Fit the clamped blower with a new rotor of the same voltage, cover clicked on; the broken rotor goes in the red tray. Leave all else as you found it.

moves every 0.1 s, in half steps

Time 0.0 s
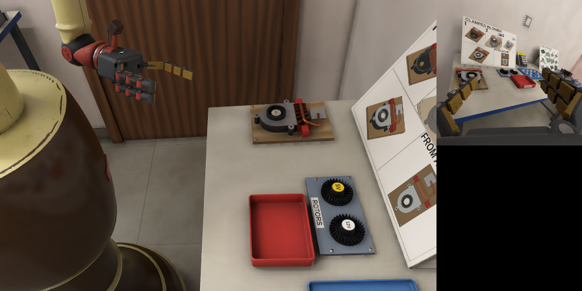C545 R467614411586508450455466417132e410504455

R499498498500500500460
R502498499503500503460
R509498498505500506460
R520500499510502512500
R531506500516504518500
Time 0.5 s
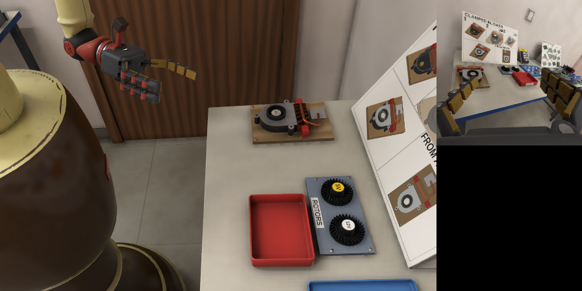C545 R470614411585515450457467416128e412501452

R538508502519506523460
R544510502520506527460
R545508504523506530460
R545508504525506529460
R545508504525506529461
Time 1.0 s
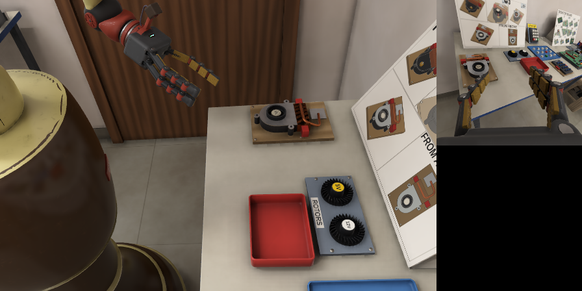C545 R482618413575545451460473413085e423484438

R544510502525504529500
R545508504525504529500
R545508504523506530500
R545506506523506530500
R544508505525504529500
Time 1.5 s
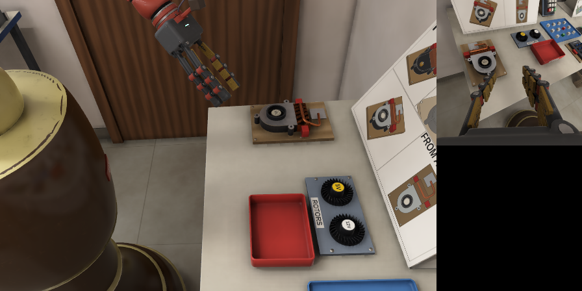C545 R493620414559570459461480410060e432471421

R544508505525504529500
R545506504525506529500
R545506506525506529500
R544508505525506529500
R539508503523504530500
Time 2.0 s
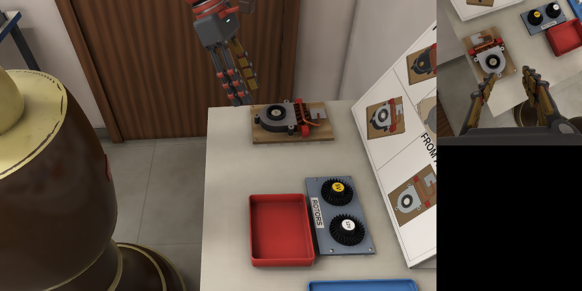C545 R506623417534591475461489409060e443466409

R534508503523504530500
R529508504523504527500
R527508504523506527500
R535518507523504527500
R550534510522502526500
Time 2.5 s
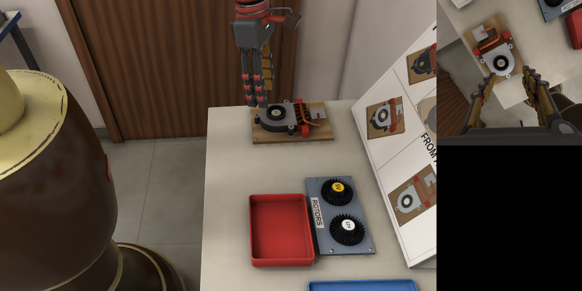C545 R516627418509599493458497409060e456468401

R551538507517502520500
R532530504512502514500
R511514501508502506500
R499502498504500502500
R496496498
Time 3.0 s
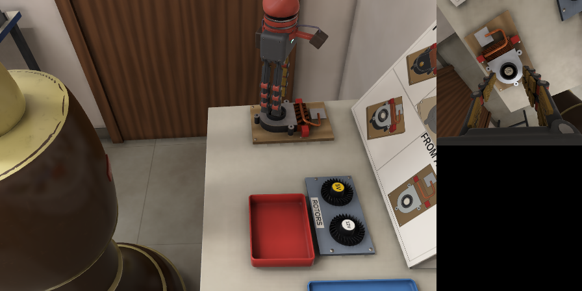C545 R522633419500600500457500410060e466476399

hold
hold
hold
hold
R496494495
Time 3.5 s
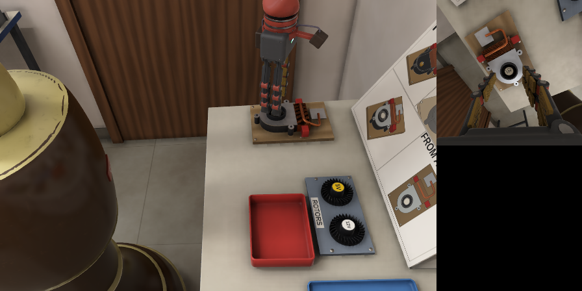C545 R522633419500600500458500409060e466477399

hold
hold
hold
R499500498
R499508498
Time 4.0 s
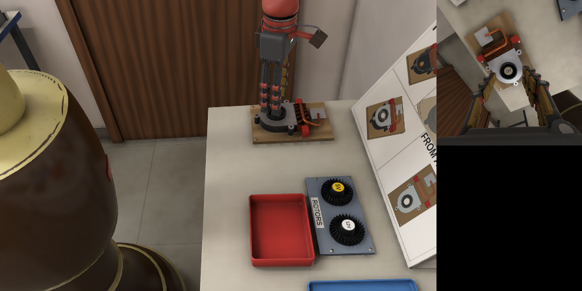C545 R522633419500600500458500409060e466476398

R500516500
R500524500
R503526500
R502524499
R499518498
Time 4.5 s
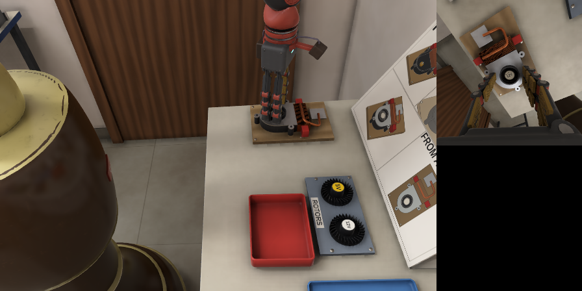C545 R523640420500600500458500409060e469481400

R497508497
hold
hold
R499498498500500500460
R499498498500500500460
R499498498500500500460
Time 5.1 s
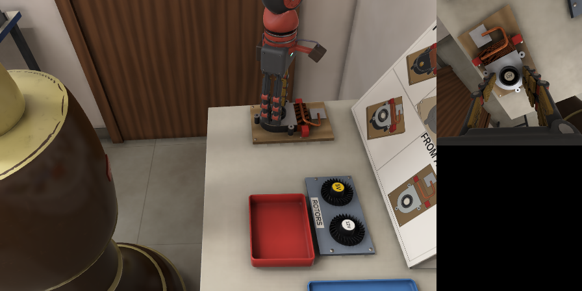C545 R523641420500600500458500409060e470482400

hold
hold
R497496497500500500460
R497496497500500500460
R497496497500500500490
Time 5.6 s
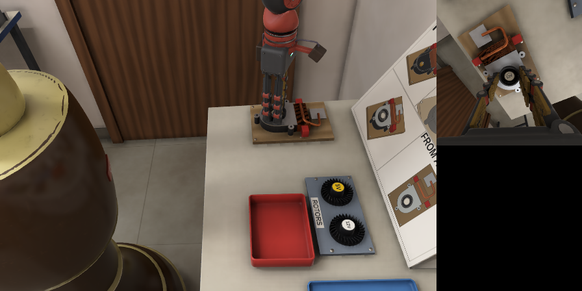C545 R523641420500600500458500409045e470482400

R497496497500500500490
R497496497500500500490
hold
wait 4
R497492497
R497488497
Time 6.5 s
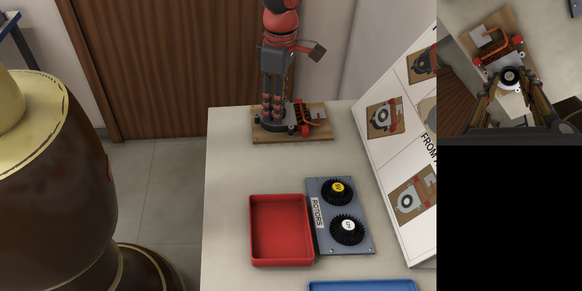C545 R523641420500600500458500409045e470482400

R497484497
R499480498
R499484498
R500484500
R499478498
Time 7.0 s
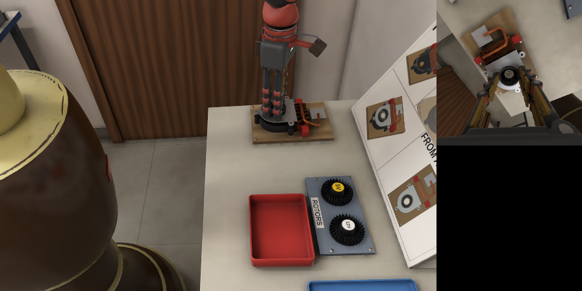C545 R523638419500600500458500409045e468480400

R499474498
R499478498
hold
hold
hold
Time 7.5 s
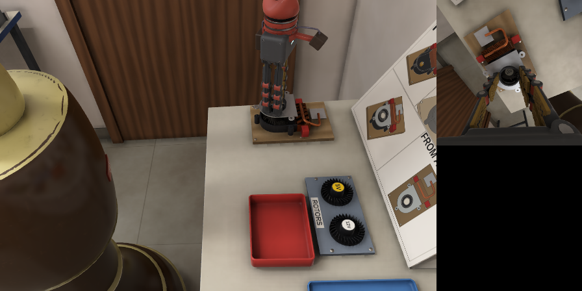C545 R523634420500600499458500409045e466478399

R498498486
R495496470
R490496445
R489496425
R486498409
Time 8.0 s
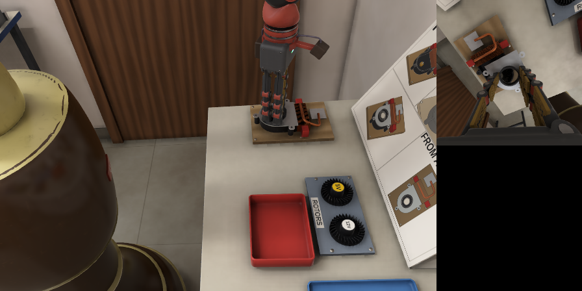C545 R522634412500600500458500409045e467476393

R487496401
R485500399500500500500
R488506405
R491524434
R494544465
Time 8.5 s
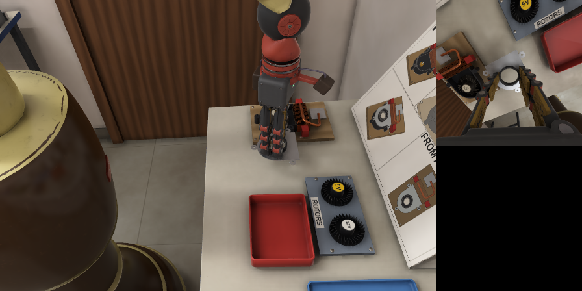C545 R519637387500600501458501409045e468475380

R497554490
R499550498
R497536500
R497522500
R497510500
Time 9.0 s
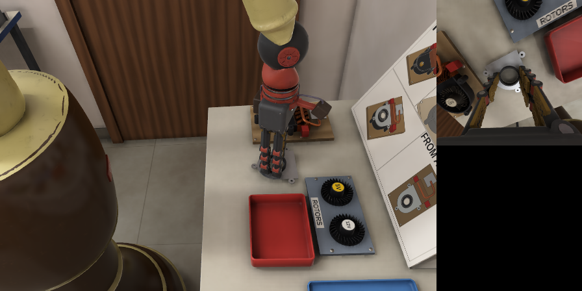C545 R519648385500600500458500409045e475483380

hold
hold
R497500500500500500512
hold
hold
hold
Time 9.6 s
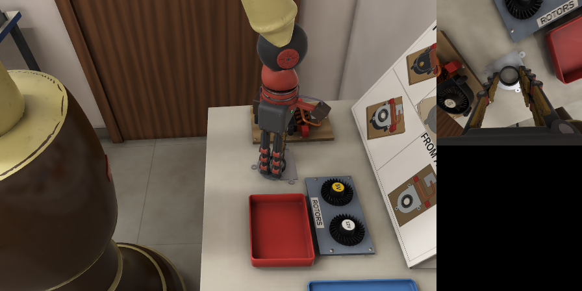C545 R519649385500600500458500409046e475484380

hold
hold
hold
hold
R499486498
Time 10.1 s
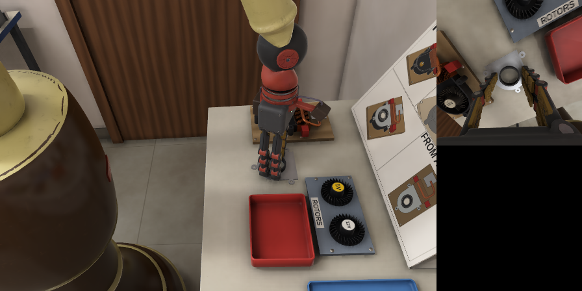C545 R519649385500600500458500409057e475484380

R498470501
R501446507
R500430521500500500477
R505436549
R508456577
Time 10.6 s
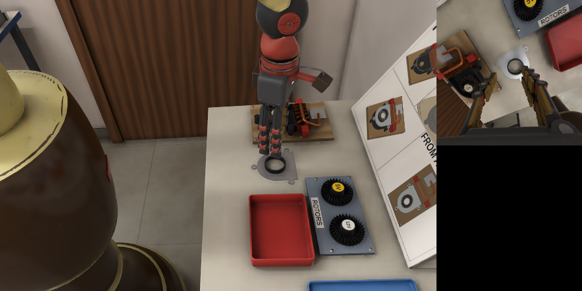C545 R519636392500600500458500409057e468475382

R512478597
R513492602
R512500597
R510504589
R506516560
